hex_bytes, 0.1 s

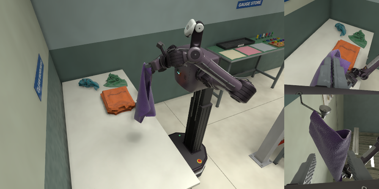R -18 923 1055, 12 -42 -90, 99 -1 13, 55. L 17 455 875, -64 47 61, 69 0 73, 3. Base. Camera 1921, -2 60 80, 100 3 0

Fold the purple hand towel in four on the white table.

7EC7F381D7C97DA81F80580582180C78380283EF9A800800800
